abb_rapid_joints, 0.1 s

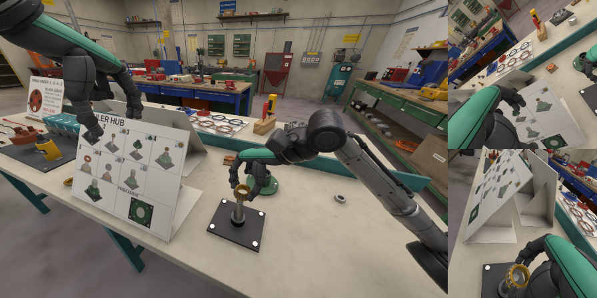R joints 47 49 -24 132 72 -88 36, 407 -101 146, -14 25 -96, 87 49 0, 37, tips 14 15 125, 23 66 126, 6 69 125, -10 43 56, -22 41 51. L joints 104 48 -49 117 87 -104 45, 418 131 333, 1 1 -100, -94 35 0, 63, tips 15 -8 124, 24 -86 125, 6 -86 125, -10 -40 66, -22 -39 60. Torso joints 237. Base. Camera 151 -13 430, 83 -13 -53, -14 -99 2
T_ROB_R: MoveAbsJ [47.0,48.6,-23.7,132.3,72.1,-87.6,35.6], vmax, fine, tool0;
T_ROB_R: g_MoveTo 37.4;
T_ROB_R: Set_thumb [14.5,15.4,124.5];
T_ROB_R: Set_index [23.4,66.2,125.6];
T_ROB_R: Set_middle [6.4,69.3,124.6];
T_ROB_R: Set_ring [-10.4,43.1,56.2];
T_ROB_R: Set_little [-22.2,41.4,50.7];
T_ROB_L: MoveAbsJ [104.4,48.4,-49.4,116.6,86.5,-104.1,44.7], vmax, fine, tool0;
T_ROB_L: g_MoveTo 62.8;
T_ROB_L: Set_thumb [15.1,-8.0,124.4];
T_ROB_L: Set_index [23.6,-85.8,125.3];
T_ROB_L: Set_middle [6.4,-85.9,125.3];
T_ROB_L: Set_ring [-10.1,-40.4,66.3];
T_ROB_L: Set_little [-21.7,-39.5,59.9];
Set_torso [237.1];
Set_base [0.0,0.0,0.0];

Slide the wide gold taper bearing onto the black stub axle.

T_ROB_R: MoveAbsJ [45.7,48.3,-24.8,132.3,70.4,-86.3,35.3], vmax, fine, tool0;
T_ROB_R: g_MoveTo 22.7;
T_ROB_R: Set_thumb [16.0,33.9,121.4];
T_ROB_R: Set_index [22.3,58.0,123.4];
T_ROB_R: Set_middle [6.2,61.2,121.7];
T_ROB_R: Set_ring [-10.7,42.6,55.9];
T_ROB_R: Set_little [-21.7,41.5,51.0];
T_ROB_L: g_MoveTo 63.4;
T_ROB_L: Set_thumb [15.2,-7.7,124.4];
T_ROB_L: Set_index [23.6,-86.0,125.3];
T_ROB_L: Set_middle [6.6,-86.2,125.3];
T_ROB_L: Set_ring [-10.2,-40.6,65.7];
T_ROB_L: Set_little [-21.5,-39.5,60.0];
Set_base [-0.1,-0.1,0.0];
